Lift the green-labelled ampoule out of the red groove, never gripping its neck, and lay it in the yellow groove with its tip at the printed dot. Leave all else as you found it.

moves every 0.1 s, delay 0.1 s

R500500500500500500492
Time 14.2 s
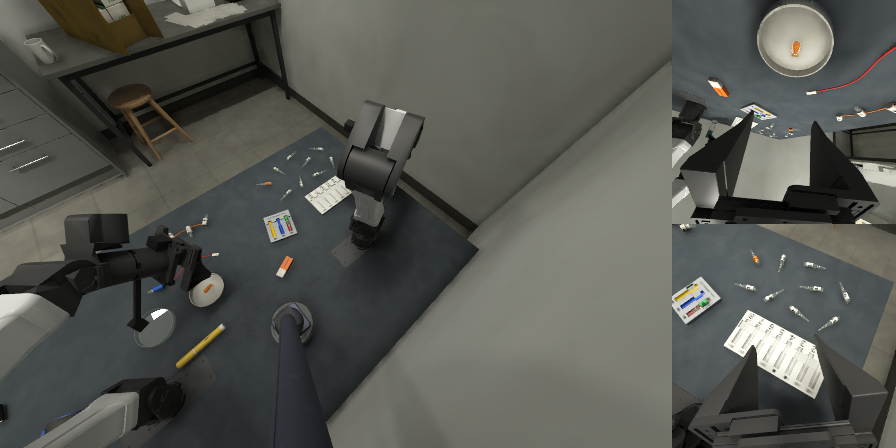C561 R502633375437575522519488597075 L417633297531577556412500548075

R495500496500495498500
R488501489501486495487
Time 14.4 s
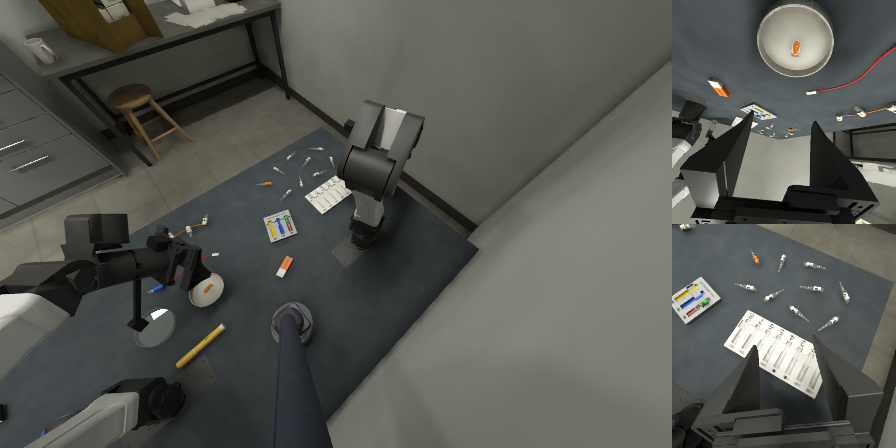C561 R502633375437575521518488598067 L417633297531577556412500548075

R478501481502475491500
R470502475503466487492
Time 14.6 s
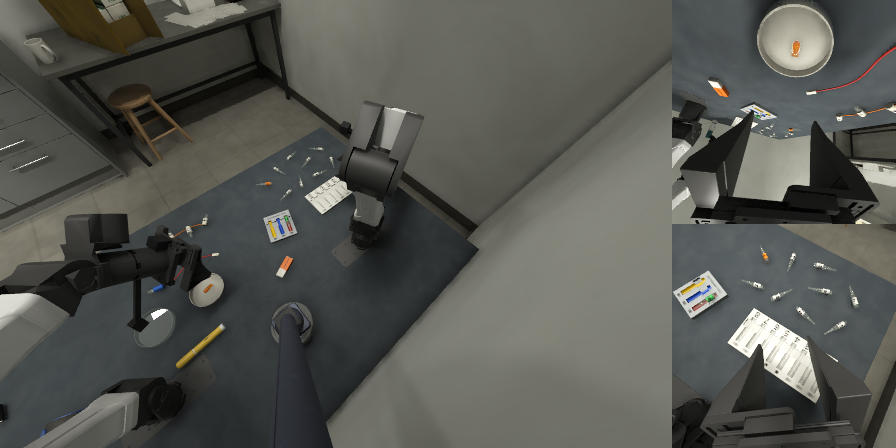C561 R497634371438578511501486599057 L417633297531577556412500548075

R466503471505461485500
R465504470506459485492
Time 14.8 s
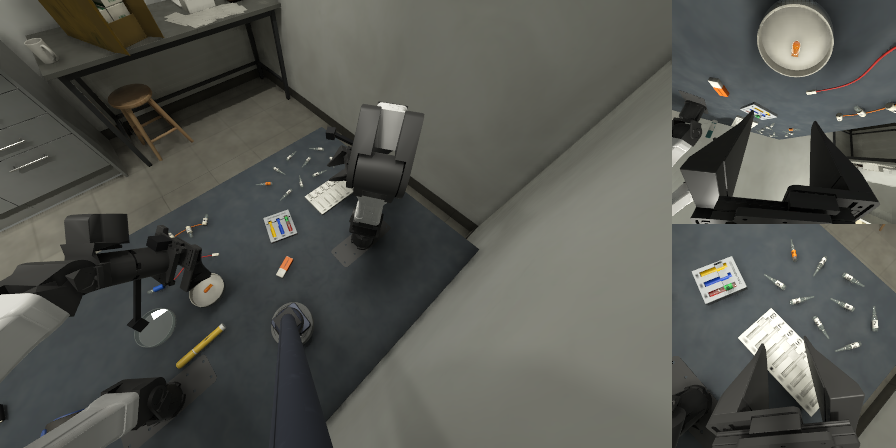C561 R492634367443582501480485597049 L417633297531577556412500548075

R465505469507458486500
R465506469508458487491
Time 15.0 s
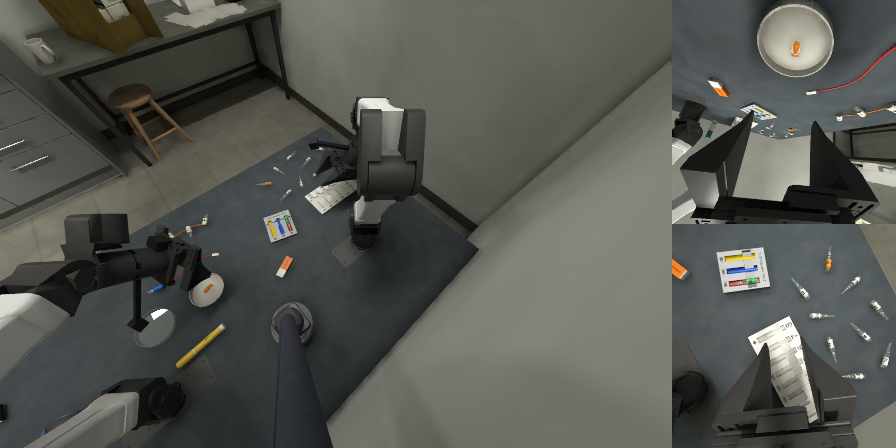C561 R485635361453588490453484587041 L417633297531577556412500548075

R468508470509459488500
R469509471510459488492
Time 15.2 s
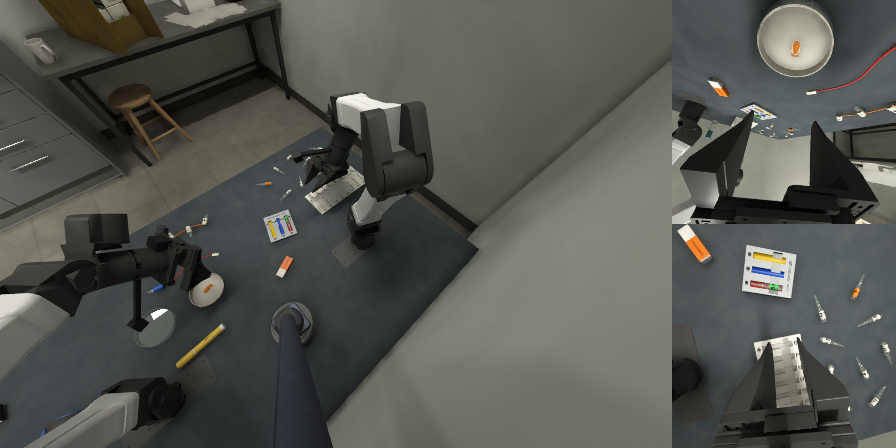C561 R478636355464592483429485569032 L417633297531577556412500548075

R470510474511458489500
R472511477512459491491
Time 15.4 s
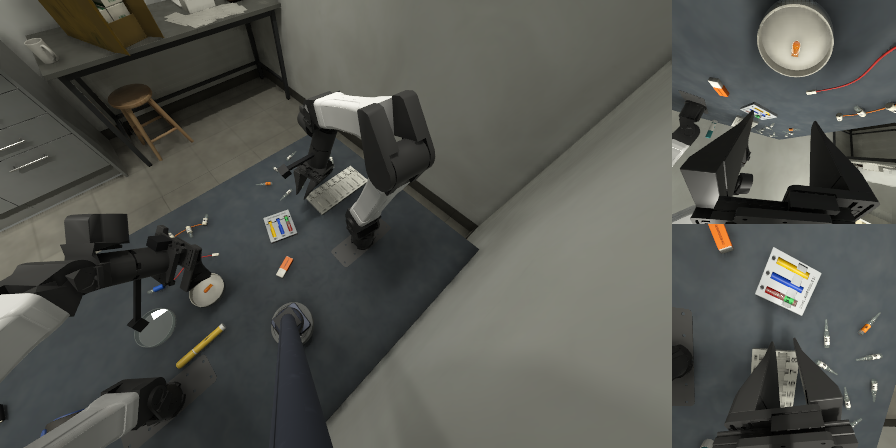C561 R471639348480596481408488538024 L417633297531577556412500548075

R475514481513459492500
R478515484513459493500
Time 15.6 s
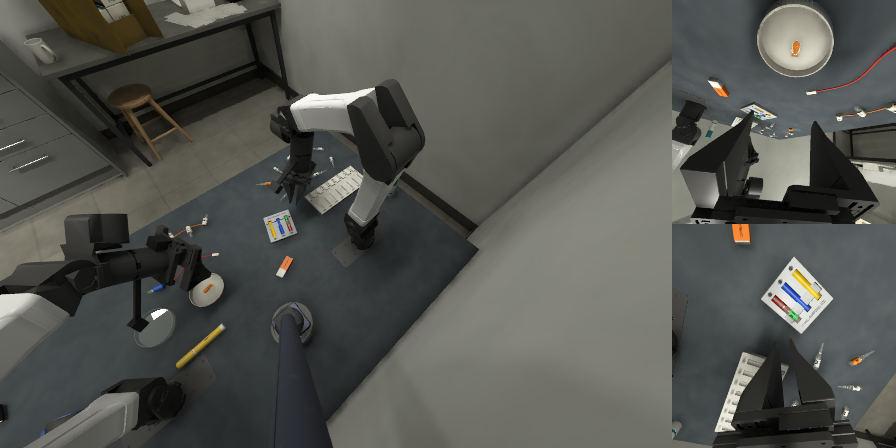C561 R467641345487598484402490517015 L417633297531577556412500548075

R482514488512462494500
R486512491510469496500
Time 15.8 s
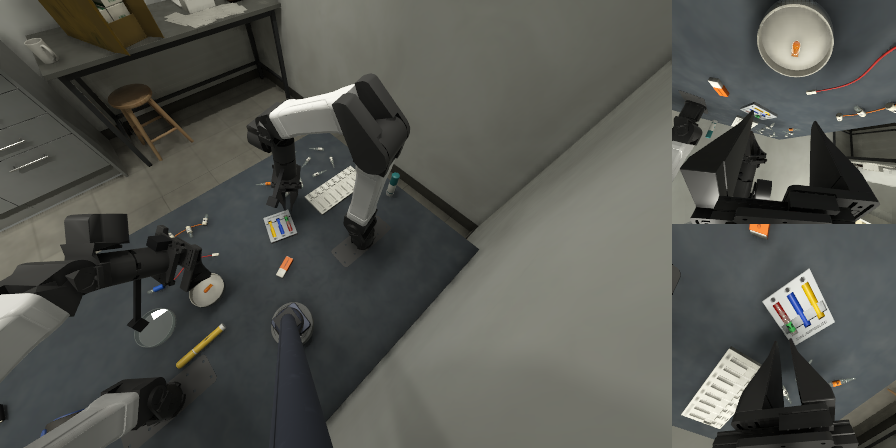C561 R462644341497600492402496483015 L417633297531577556412500548075

R491510495508478498500
R494507498506486499500
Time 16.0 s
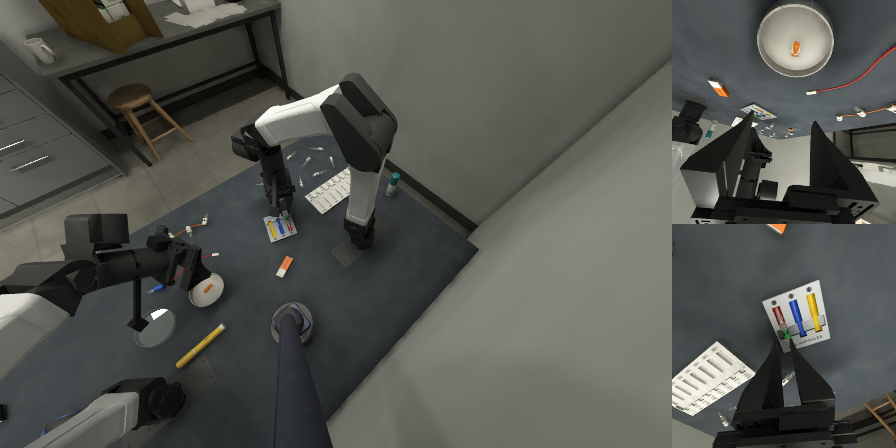C561 R461646340499600496405498470015 L417633297531577556412500548075

R496504499503492500500
hold
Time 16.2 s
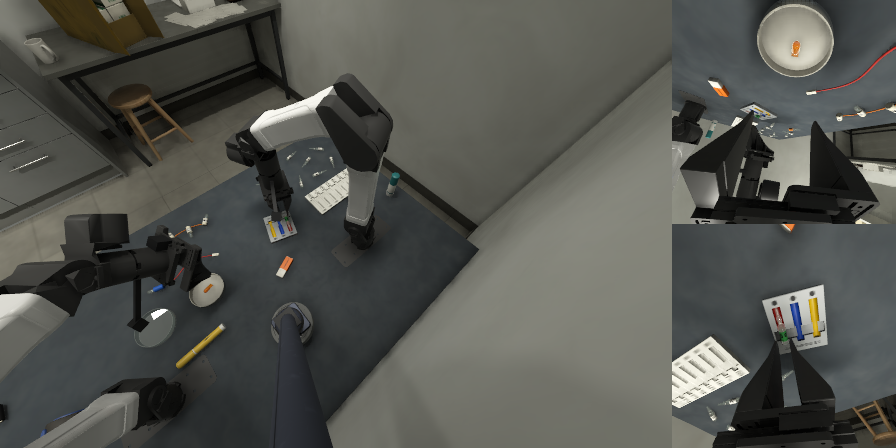C561 R460647339500600499407500462015 L417633297531577556412500548075

R498501501501498500500
hold
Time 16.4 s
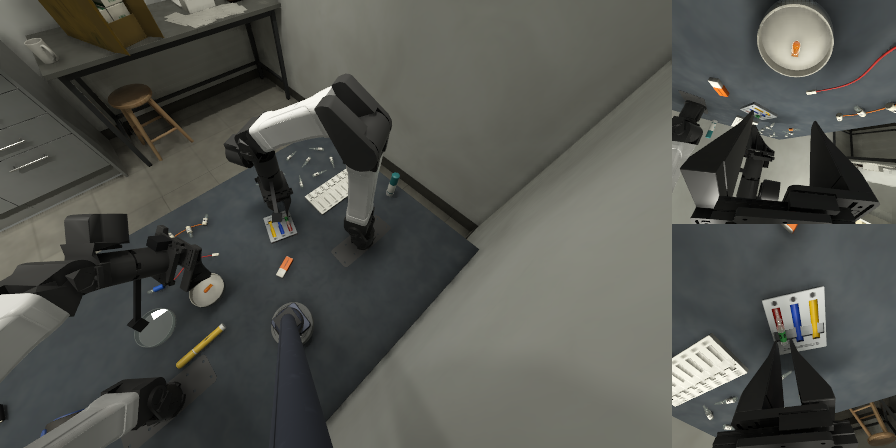C561 R460647339500600499408500461015 L417633297531577556412500548075

hold
R498501501
R499507504
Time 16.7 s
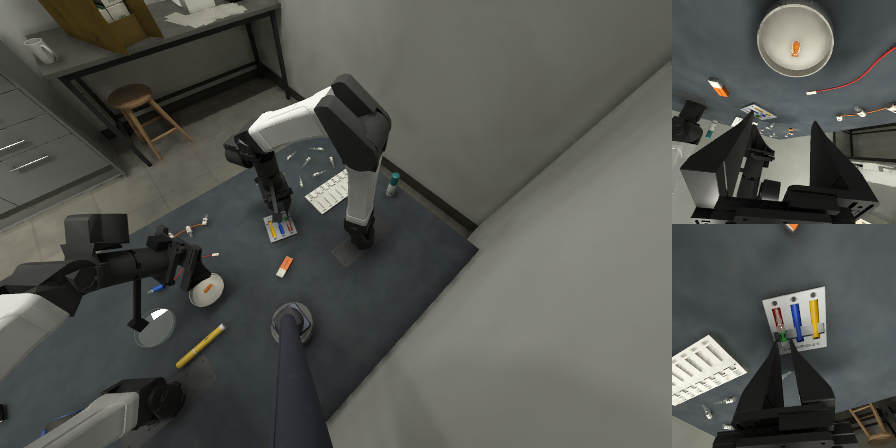C561 R460647339500600499408500460015 L417633297531577556412500548075

R500513506502499499500
R501517506
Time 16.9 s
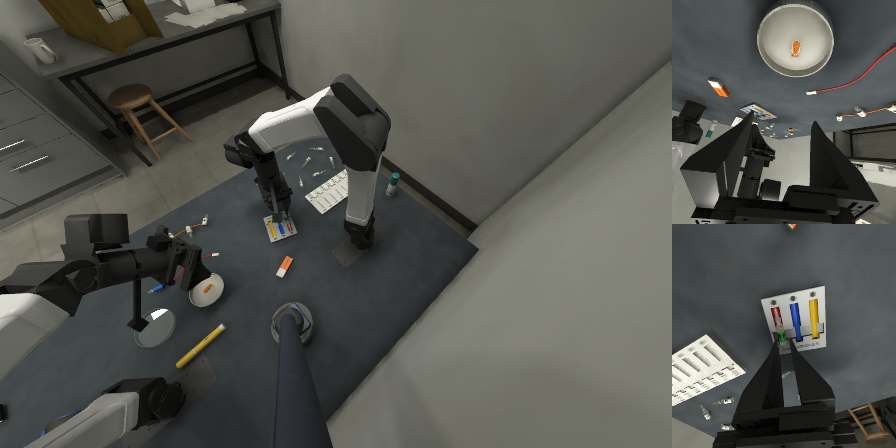C561 R460648340500600500408500460015 L417633297531577556412500548075

R501517504502499499500
R501513502
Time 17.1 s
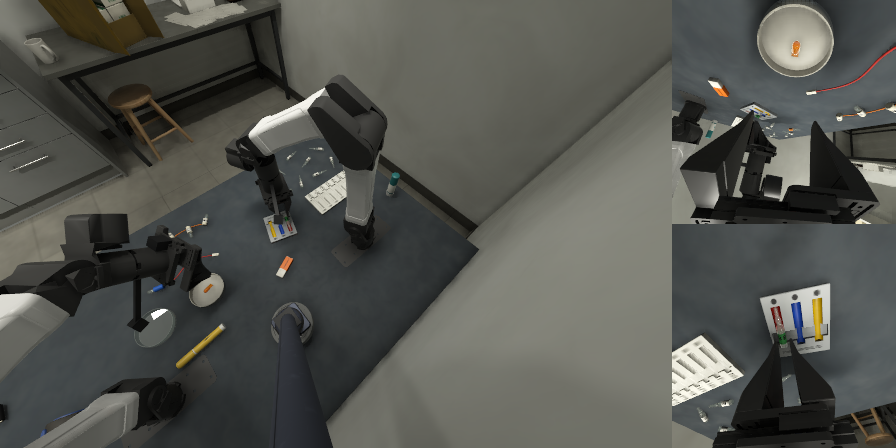C561 R460652341501600501409501460015 L417633297531577556412500548075

R500508502
hold
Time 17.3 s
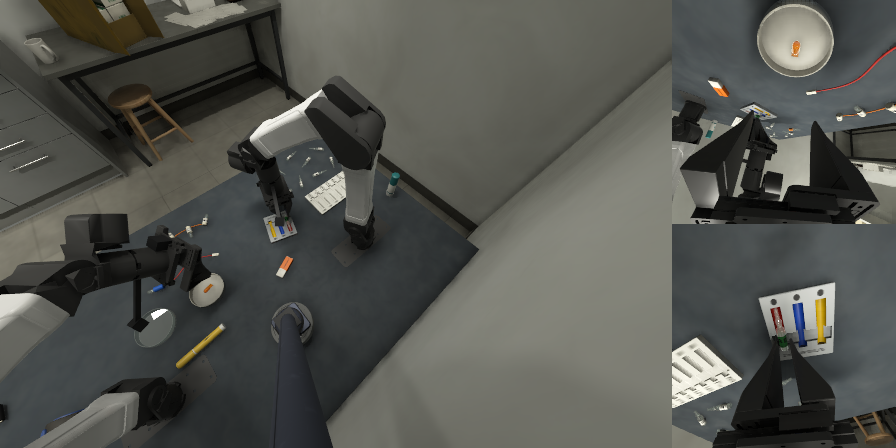C561 R460654341501600502409501459015 L417633297531577556412500548075

hold
R501502501
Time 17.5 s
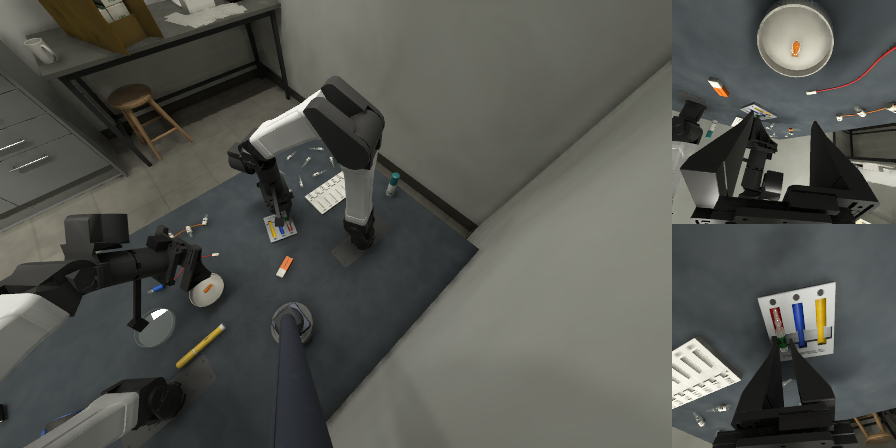C561 R460654341501600502409501459015 L417633297531577556412500548075

R501502501
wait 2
R502504501
R503507501
R503509502
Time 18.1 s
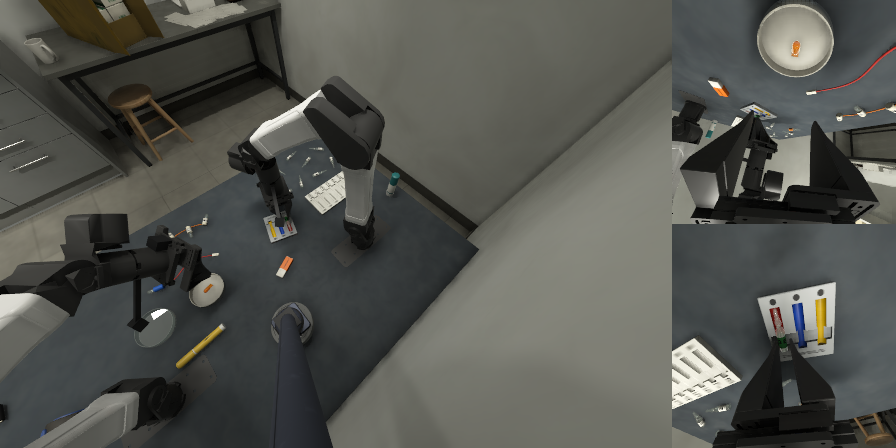C561 R460654341501600502409501459015 L417633297531577556412500548075

R501508501
R500506502
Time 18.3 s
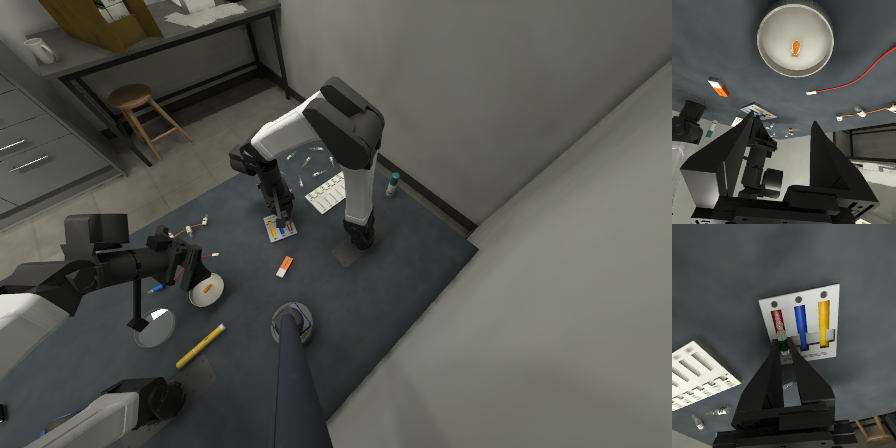C561 R460656341501600502409501459015 L417633297531577556412500548075

R500506502
R500506502
R500506503
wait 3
R500501502
R501497502
R501496503
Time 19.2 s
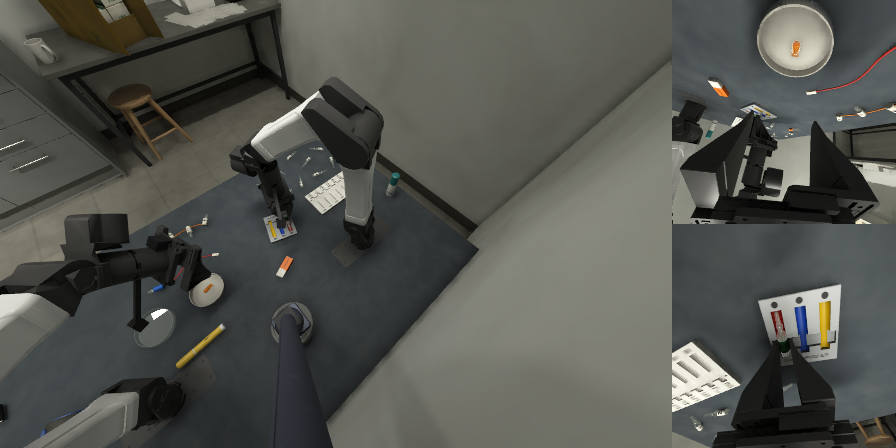C561 R460656341501600501409501459015 L417633297531577556412500548075

R499497504
R497499504
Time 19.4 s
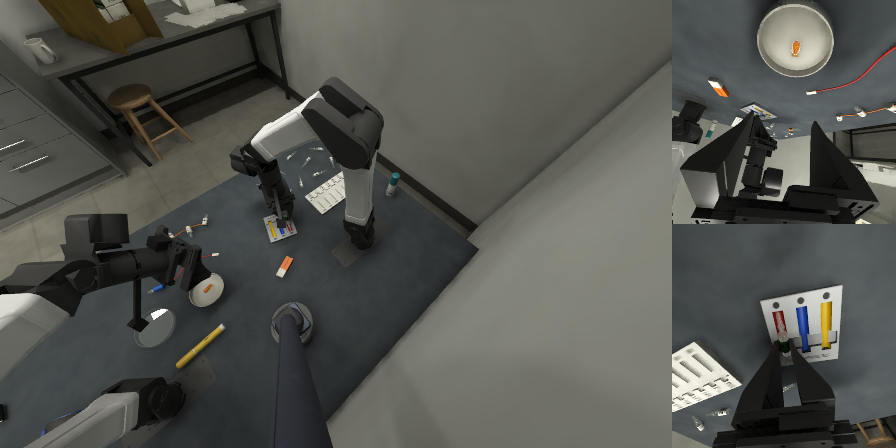C561 R461656341502600501409502459015 L417633297531577556412500548075

R498501503
R499504503
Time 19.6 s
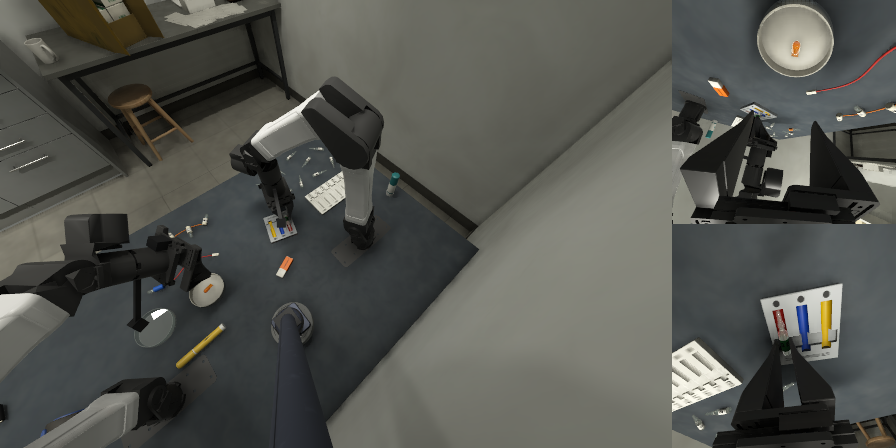C561 R461656341501600501409502459015 L417633297531577556412500548075

R499507503
R501507502
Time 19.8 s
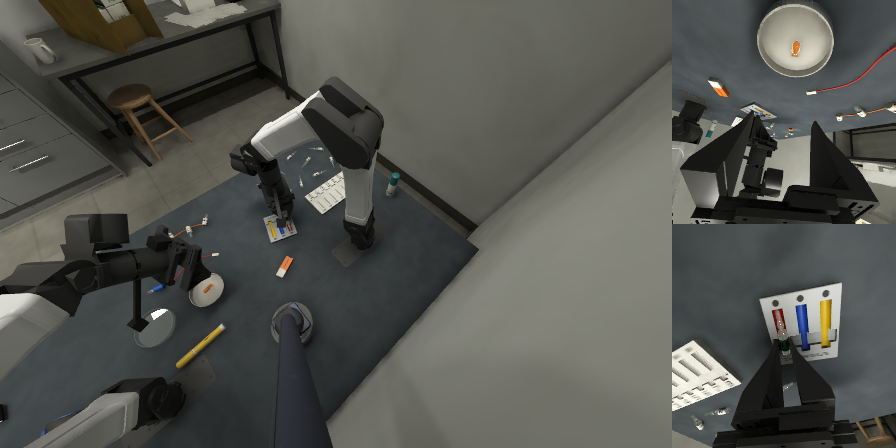C561 R460656342501600502409501459015 L417633297531577556412500548075

hold
hold
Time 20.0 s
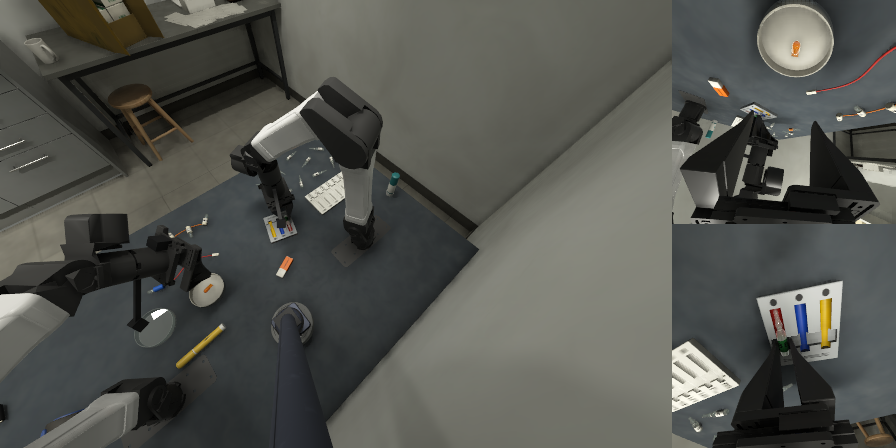C561 R460657342500600502409501459015 L417633297531577556412500548075

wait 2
R502504501500500499497
hold
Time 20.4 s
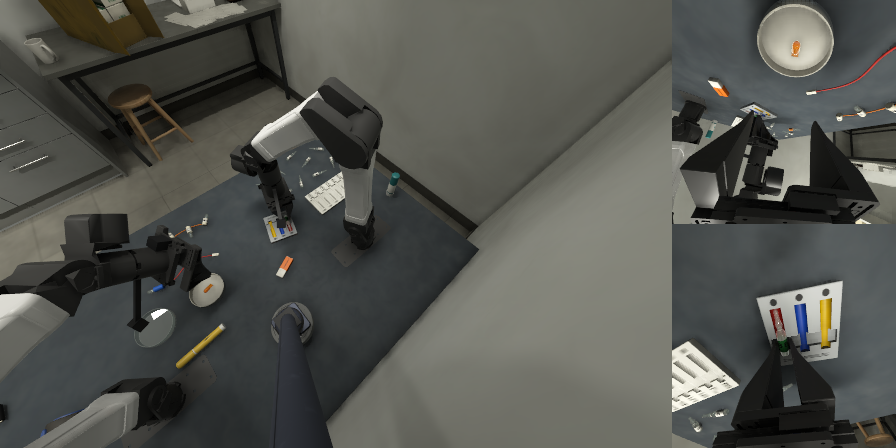C561 R460657342500600502409501459015 L417633297531577556412500548075

hold
R502503502500500499497
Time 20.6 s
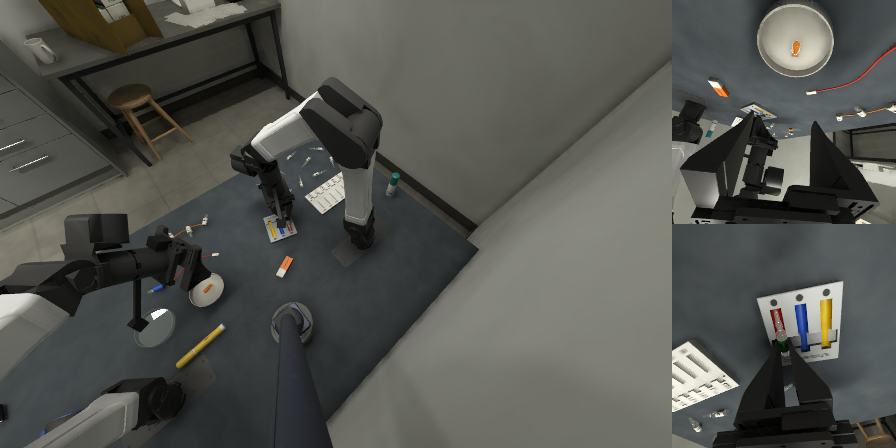C561 R460657342500600501409501459012 L417633297531577556412500548075

hold
hold
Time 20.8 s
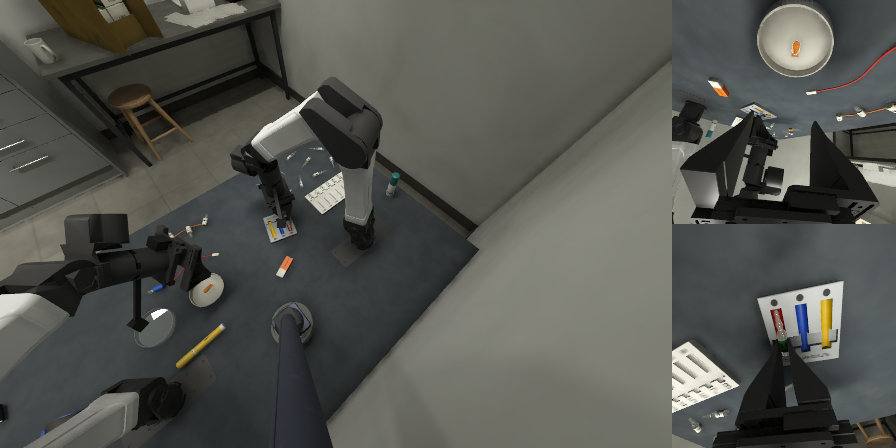C561 R460657342501600501409501459010 L417633297531577556412500548075

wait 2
R501497501
R500491501
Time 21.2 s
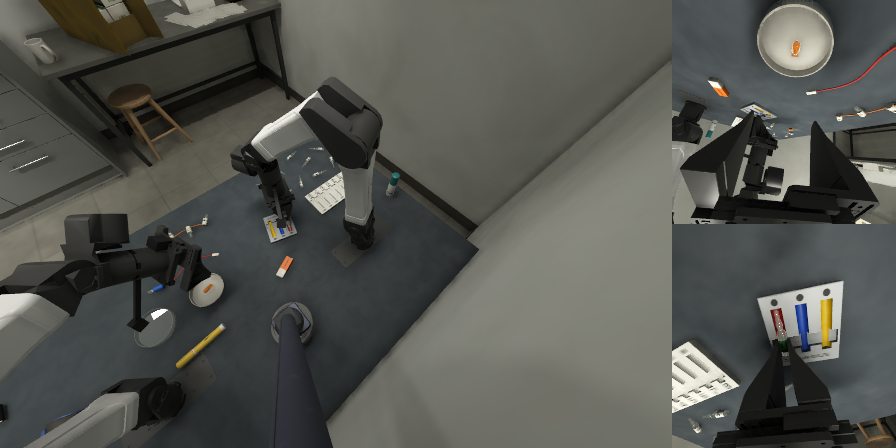C561 R460657342501600501409501459010 L417633297531577556412500548075

R497486501500501500500
R493483500
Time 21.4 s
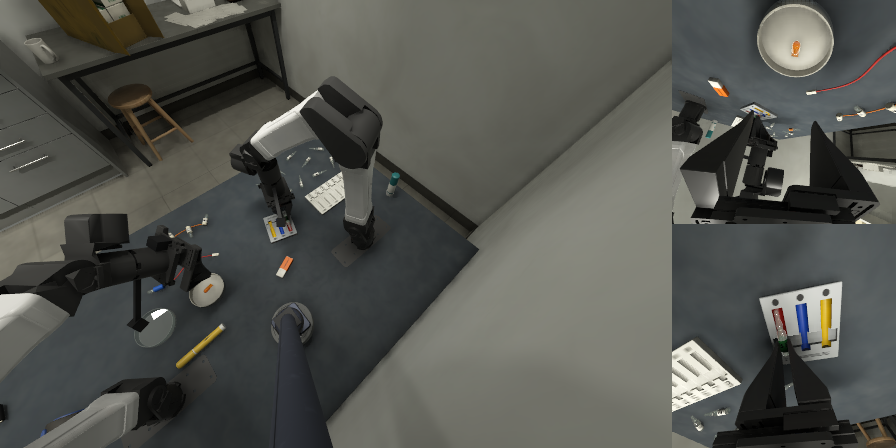C561 R460655341502600500409502459010 L417633297531577556412500548075

R486485496500501500500
R480490491499501500500
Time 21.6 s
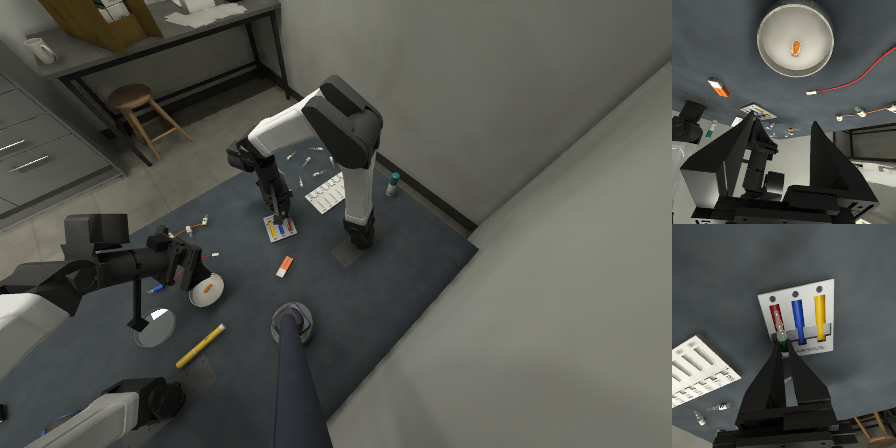C561 R459652341502600500408502460010 L417633297531577556412500548075

R478499489
R479506489
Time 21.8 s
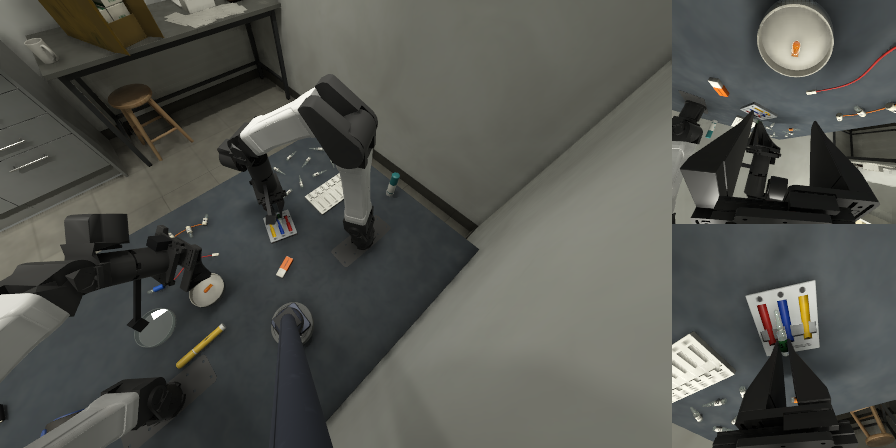C561 R454650339501600500408501460010 L417633297531577556412500548075

R484510491
R489510494
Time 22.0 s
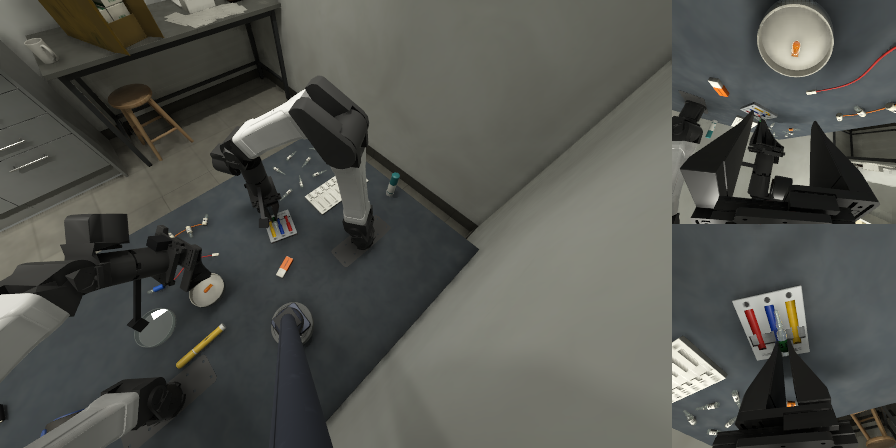C561 R451652337502600500408502460010 L417633297530577556412500548075

R494508497
R496505499
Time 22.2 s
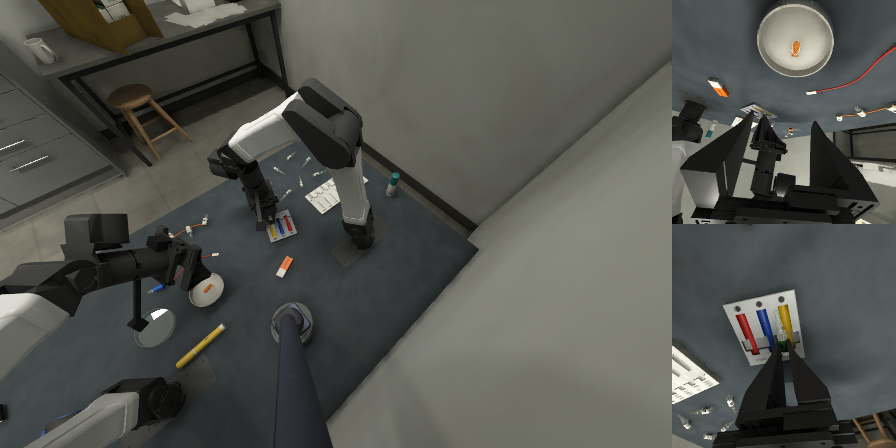C561 R450654337502600500408502460010 L417633297531577556412500548075

R498504499
hold
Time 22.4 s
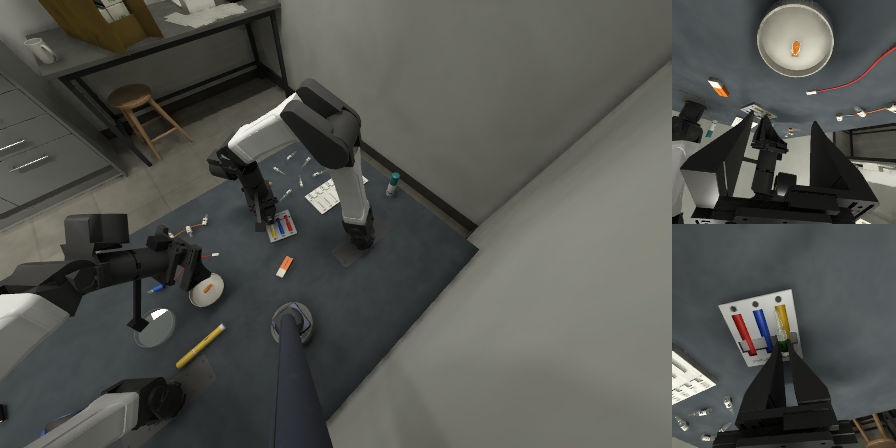C561 R449655337501600500408501460010 L417633297531577556412500548075

hold
R500502498
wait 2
R498503496
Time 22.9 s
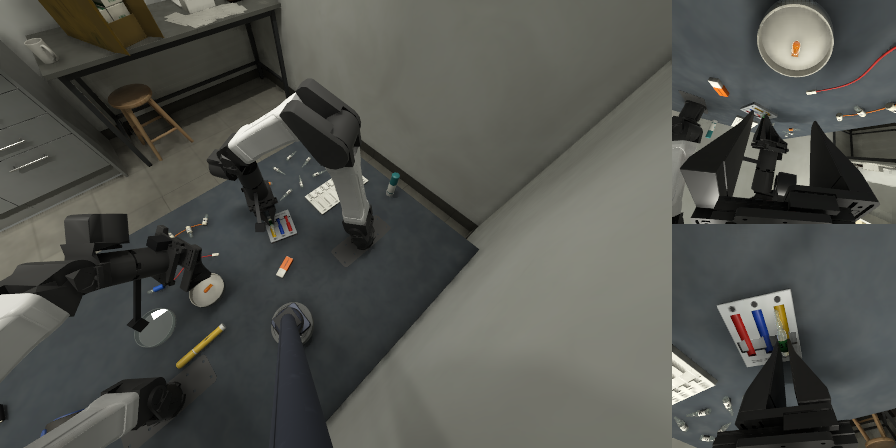C561 R449655337501600500408501460010 L417633297531577556412500548075

R498503494
R498504495
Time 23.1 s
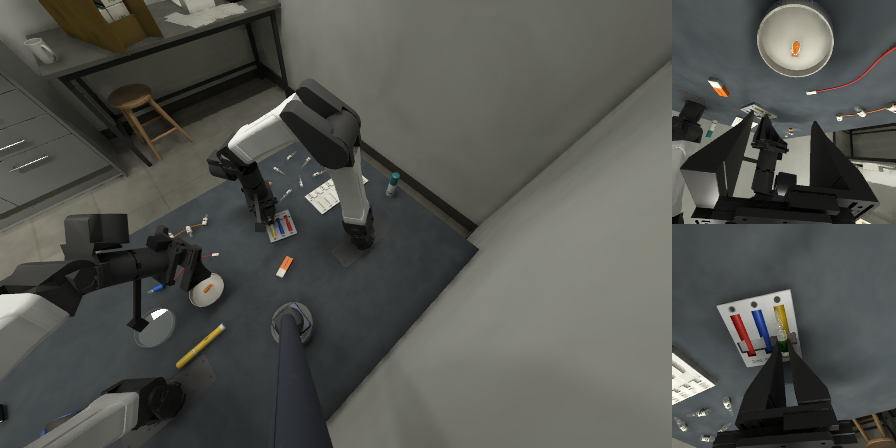C561 R449655336502600500408501460010 L417633297531577556412500548075

R499504498
R500505499
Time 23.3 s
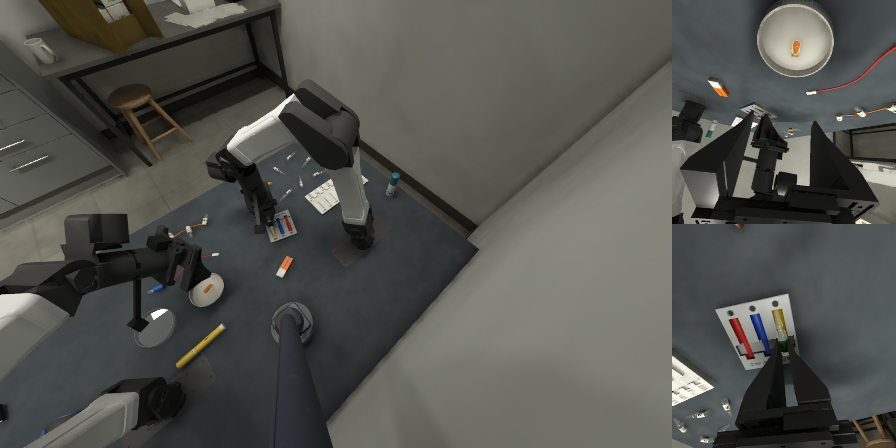C561 R448655335502600500408501460010 L417633297531577556412500548075

R500506499
R500506500
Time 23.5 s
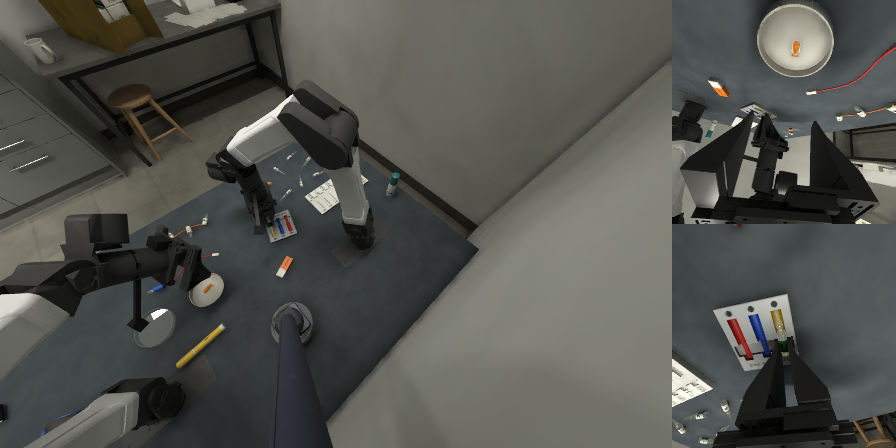C561 R448656336501600500408501460010 L417633297531577556412500548075

R499505500
hold
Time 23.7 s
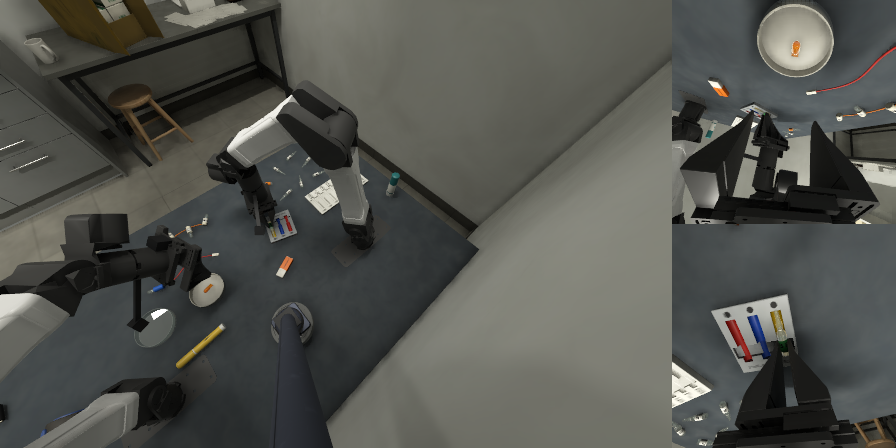C561 R448657336502600500408501461010 L417633297531577556412500548075

hold
hold
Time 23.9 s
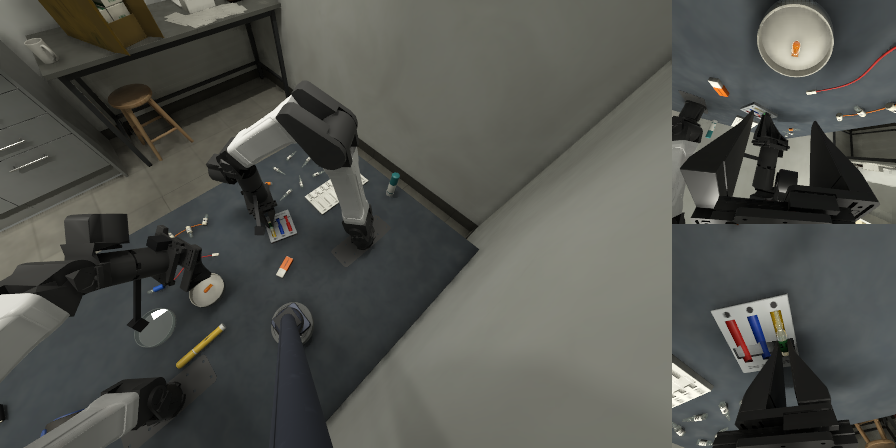C561 R448657336502600500408501461010 L417633297531577556412500548075

hold
hold
hold
hold
R500504501
R500505502
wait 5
R500501502
R500498502
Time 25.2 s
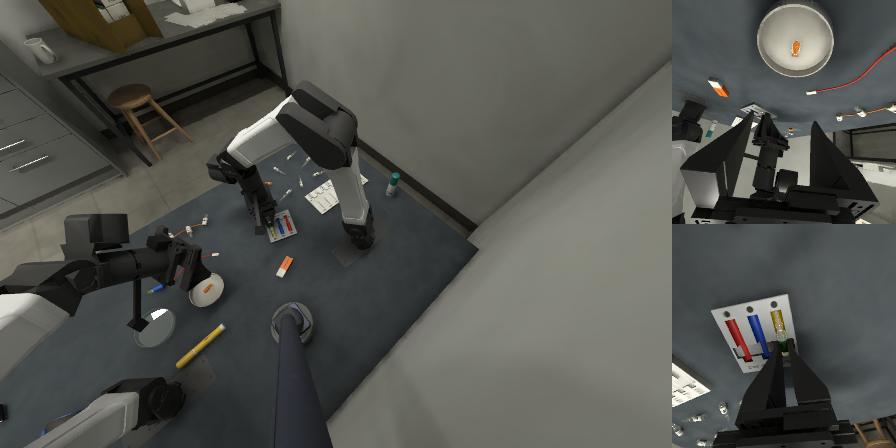C561 R448657336502600500408501460010 L417633297531577556412500548075

R500498502
R499499502
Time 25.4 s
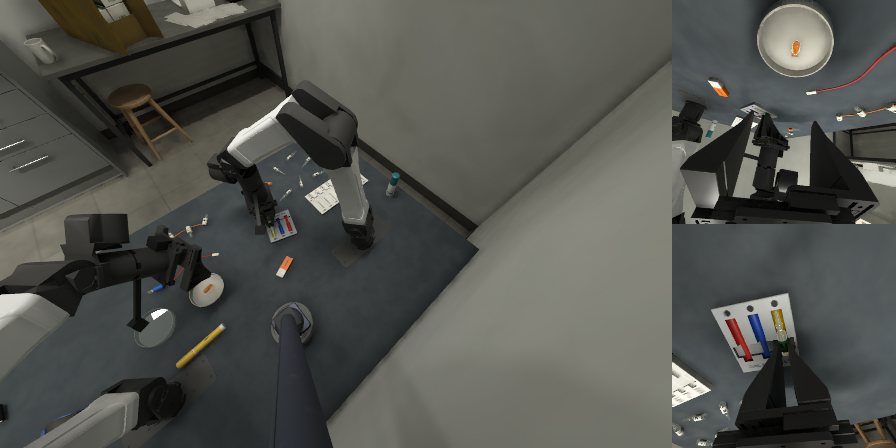C561 R449656336502600500408502460010 L417633297531577556412500548075

R499501502
R499503501
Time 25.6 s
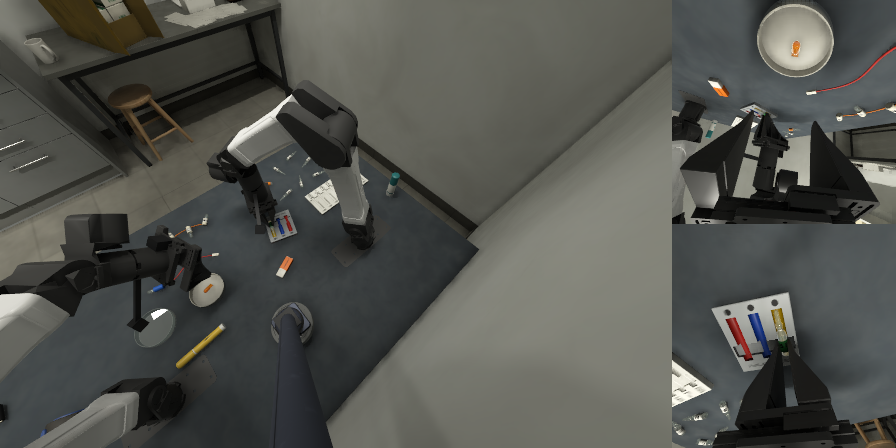C561 R449656337502600500408502460010 L417633297531577556412500548075

R499504500
hold
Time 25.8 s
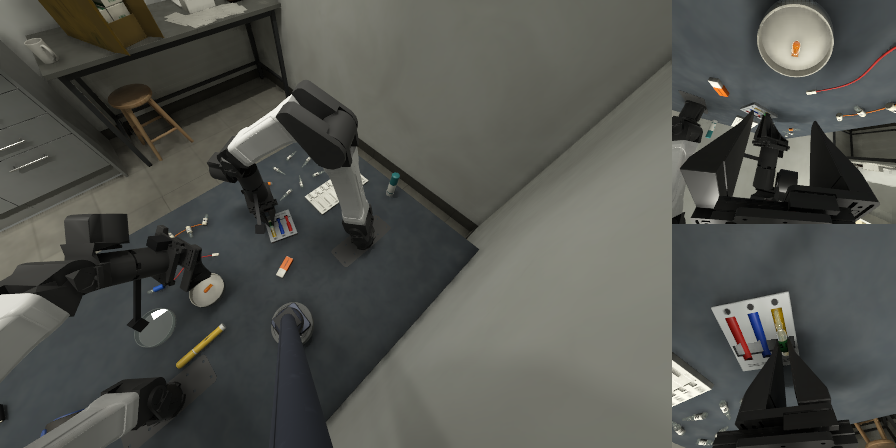C561 R448657337502600500408501461010 L417633297531577556412500548075

hold
R500500499500500500500
R500500499
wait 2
R499501499500500500505
hold
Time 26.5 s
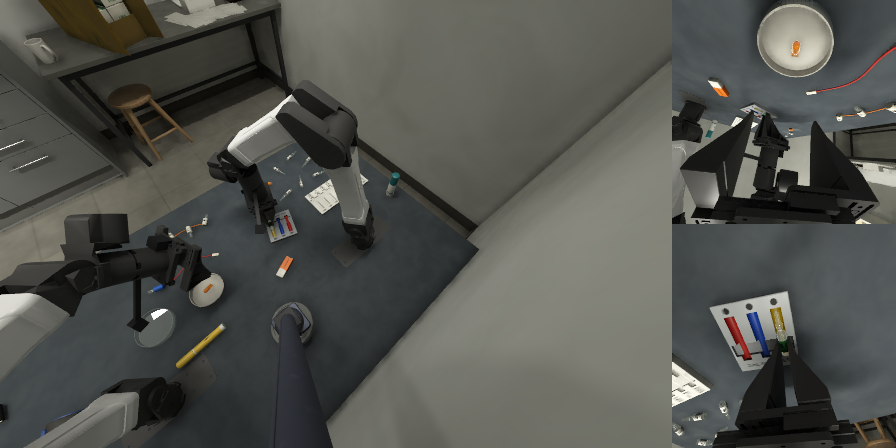C561 R448657337502600500408501460010 L417633297531577556412500548075

hold
hold
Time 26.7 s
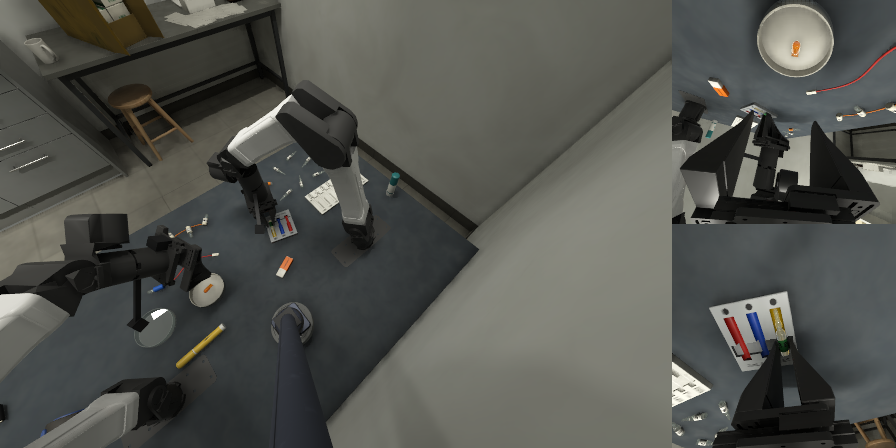C561 R448657336502600500408501460015 L417633297531577556412500548075

R500499501
R500496501
R500491501
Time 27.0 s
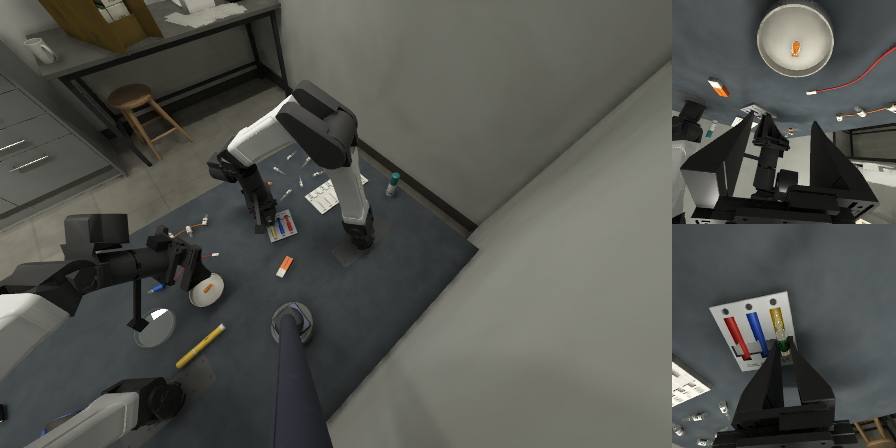C561 R448656337502600500408501461015 L417633297531577556412500548075

R500483501
R500473500500500501515
